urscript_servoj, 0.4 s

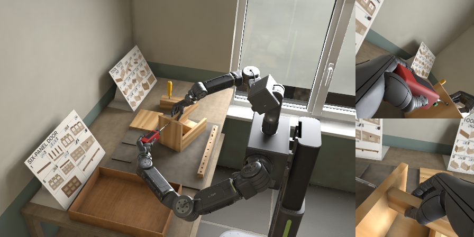R joints 120 71 -123 113 79 -44 76, 539 -262 996, 6 50 -87, 95 -29 -10, 12, tips 12 26 105, 18 50 105, 2 51 105, -11 50 102, -24 49 92. L joints 55 24 -56 73 136 -32 10, 608 -43 1012, -29 -96 1, -96 29 0, 35, tips 13 -15 104, 16 -63 105, 3 -62 105, -11 -61 102, -23 -59 92. Torso joints 681. Base. Camera 101 1255 2134, 22 -78 -58, -96 -28 2
servoj([2.1020, 1.2333, -2.1537, 1.9726, 1.3802, -0.7651, 1.3232]) # right
rq_move(218) # right
set_thumb([0.012, 0.026, 0.105]) # right
set_index([0.018, 0.050, 0.105]) # right
set_middle([0.002, 0.051, 0.105]) # right
set_ring([-0.011, 0.050, 0.102]) # right
set_little([-0.024, 0.049, 0.092]) # right
servoj([0.9614, 0.4179, -0.9790, 1.2765, 2.3759, -0.5658, 0.1829]) # left
rq_move(144) # left
set_thumb([0.013, -0.015, 0.104]) # left
set_index([0.016, -0.063, 0.105]) # left
set_middle([0.003, -0.062, 0.105]) # left
set_ring([-0.011, -0.061, 0.102]) # left
set_little([-0.023, -0.059, 0.092]) # left
set_torso([0.681])
set_base([0.000, 0.000, 0.0000])

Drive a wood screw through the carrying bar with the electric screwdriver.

servoj([2.1003, 1.2250, -2.1526, 1.9756, 1.3769, -0.7648, 1.3461]) # right
rq_move(253) # right
set_thumb([0.023, 0.070, 0.076]) # right
set_index([0.016, 0.029, 0.095]) # right
set_middle([0.003, 0.040, 0.100]) # right
set_ring([-0.010, 0.045, 0.100]) # right
set_little([-0.023, 0.044, 0.091]) # right
servoj([0.9603, 0.4038, -0.9838, 1.2821, 2.3707, -0.5606, 0.1776]) # left
rq_move(191) # left
set_thumb([0.020, -0.065, 0.076]) # left
set_index([0.017, -0.035, 0.095]) # left
set_middle([0.004, -0.043, 0.099]) # left
set_ring([-0.010, -0.053, 0.100]) # left
